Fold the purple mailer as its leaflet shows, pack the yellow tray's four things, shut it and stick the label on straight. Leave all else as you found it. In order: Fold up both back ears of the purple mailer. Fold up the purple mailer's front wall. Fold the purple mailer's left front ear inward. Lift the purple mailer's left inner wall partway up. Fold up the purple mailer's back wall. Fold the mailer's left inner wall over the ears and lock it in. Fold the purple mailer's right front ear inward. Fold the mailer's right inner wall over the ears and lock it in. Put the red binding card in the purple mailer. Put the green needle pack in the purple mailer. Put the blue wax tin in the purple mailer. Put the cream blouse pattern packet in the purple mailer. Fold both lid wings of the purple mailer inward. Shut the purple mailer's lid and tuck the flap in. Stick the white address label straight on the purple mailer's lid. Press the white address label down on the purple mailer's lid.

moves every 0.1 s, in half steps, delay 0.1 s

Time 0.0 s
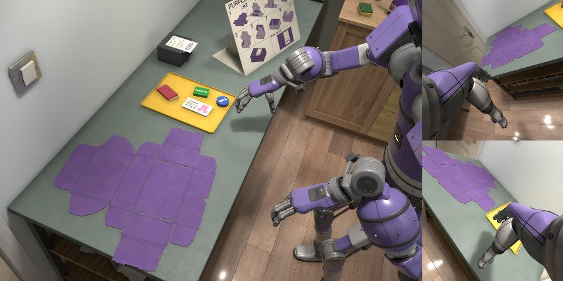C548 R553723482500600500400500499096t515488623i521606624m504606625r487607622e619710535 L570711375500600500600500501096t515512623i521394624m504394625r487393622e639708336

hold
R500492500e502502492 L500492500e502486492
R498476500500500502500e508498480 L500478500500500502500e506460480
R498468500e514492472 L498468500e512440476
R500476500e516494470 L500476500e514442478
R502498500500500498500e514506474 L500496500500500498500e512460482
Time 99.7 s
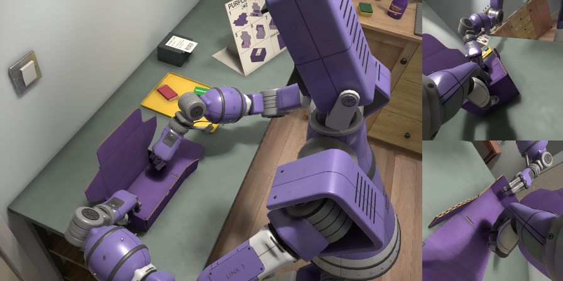C548 R475743436468594514460500408000t517536607i520550607m506545561r490544555e565709478 L459740385506597522457522413010t516465623i523440625m506439624r490456555e501695313

L505542496
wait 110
L504538494
L498522494498504490500
L491504493504506488500
L489500493512504487500
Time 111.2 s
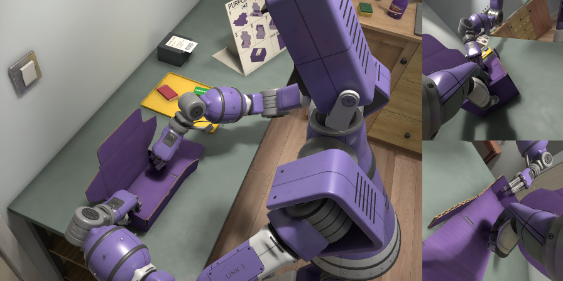C548 R475743436468594514460500408000t518536607i520550607m506545561r490544555e565709478 L460740385508597522456523413010t516465623i523440625m505439624r490456555e500695313

L493500494518502485500
L499506496520500484500
L499512498517498487500
L500522500512498491500
L501528502506500493500
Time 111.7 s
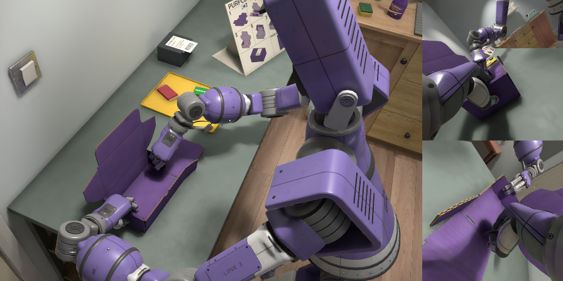C548 R475743436468594514460500408000t518536607i520550607m506545561r490544555e565709478 L458740385518591538457541420009t516465623i523440625m505440624r490456558e500697318

L503530501
L505532502
L508534504489500498500e500500500
L508534504481500501500
L507536502475500503500
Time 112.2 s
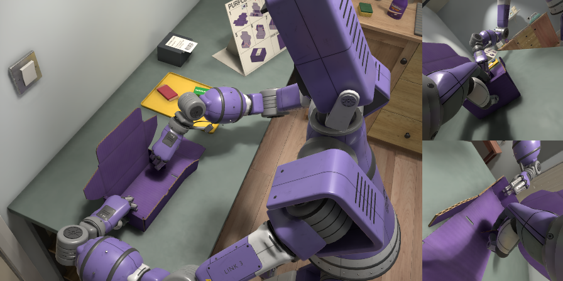C548 R475743436468594514460500408000t518536607i520550607m506545561r490544555e565709477 L458740386516591539456542420009t516463623i523439625m506439625r490457557e500696317

L509538501472500504500
L509538501470500505500
L509540501472500504500
L508542499478500499500
hold
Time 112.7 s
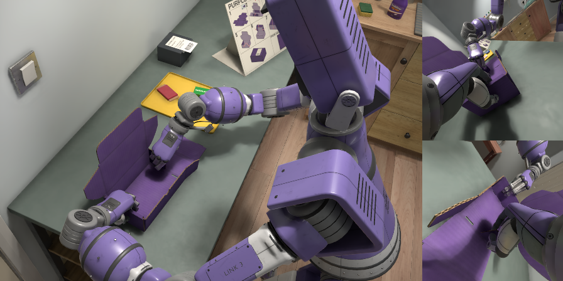C548 R475743436468594514460500409000t518536607i520550607m506545561r490544555e565709477 L458740386507597524455525414008t516462623i523439625m506439625r490458554e499694315

hold
R496504500t502513493i503488490 L504534499491504493500
R496502501t500504498i501495497m500500501 L501526497495506491500
Rt500499500i500501500 L497518499497506491500
R497494499 L496512500497504492500
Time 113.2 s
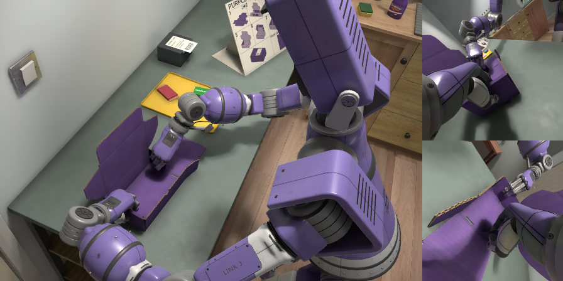C548 R475743436468594514460500409000t518536607i520550607m506546561r490544555e565709478 L458740386509597524453526415008t516462623i523439625m506439625r490458554e498694316

R504460494499504498500t500499500 L497510499
R512426487497510497500t501498500i500501500
R516430479492518495500t500495500i499505500
R518456474486528492500t500490500i498514500m500499505r500498505
R518478472486532490500t498487499i497518500m500499506r500499505
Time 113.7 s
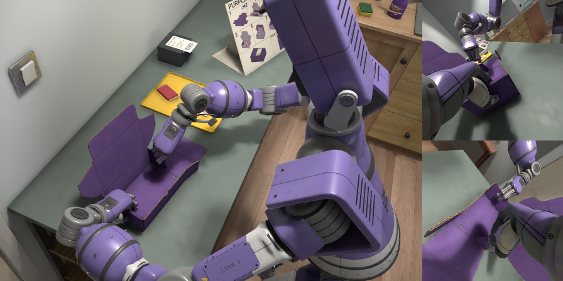C548 R478732433471595513453498412002t518532607i519552607m506545562r490544555e563708479 L457740386511596524452526416008t516462623i523439625m506439624r490457555e498694317

R518486472485532488500t498486503i498519500m500500506r500499505
R516490473486532490500t498490503i498514500m500500506r500499505
R516490475486532490500t499494501m500499505r500499505
R517490477486532490500t500499498m500499504r500499504
R519490476486532490500t500501498m500499503r500499502
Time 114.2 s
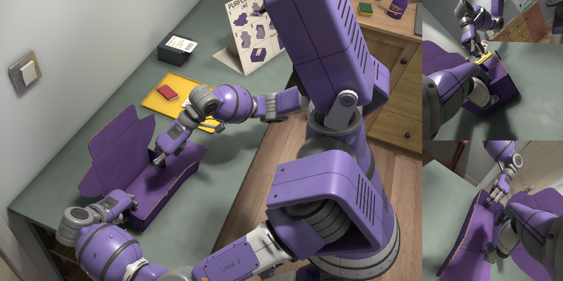C548 R483727426483598507429493430031t516515609i516577607m506544572r490541564e565712473 L457740386511596524452526416008t516462623i523439625m506439624r490457555e498694317

R518492474486532490500
R520498473486532492500m500500501
R519512470490532495500
R518528468490534497500
R510552469492534503500
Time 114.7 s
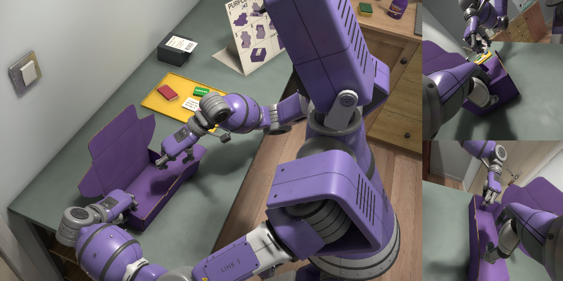C548 R489727418491600498410491458030t516516607i516578607m506543574r490540566e569719463 L457740386511596524452526416008t516462623i523439625m506439624r490457555e498694317

R499570475495532508500
R485558488498522507500
R475530503499510503500
R473510512
R475500513
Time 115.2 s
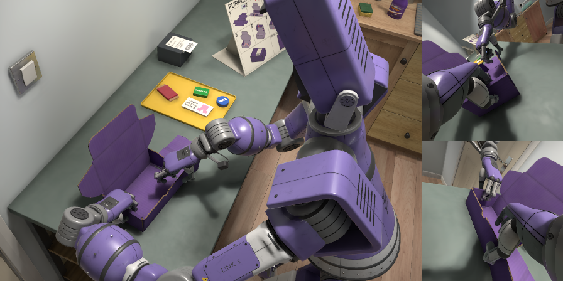C548 R486738414487599497403486478030t516516607i516578607m506543574r490540566e575723456 L457740386511596524452526416008t516462623i523439625m506439624r490457555e498694317

R477496513501500502500
R479496512 L502510499
R486496507
R496494501499498498500
R513474495502486493500
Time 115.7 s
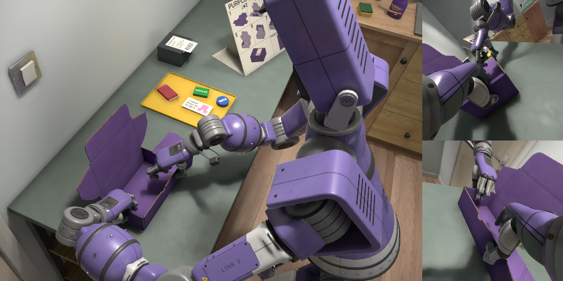C548 R481737417486599497404486478030t516516607i516578607m506543574r490540566e572722457 L457740386511596524453526416008t516462623i523439625m505440624r490457555e498694317

R526454497505474490500
R523452517505468492500
R512464538505466496500t500502499i500497500
R499480543506466500500t501507499i501495500
R489494540510466505500t501505499
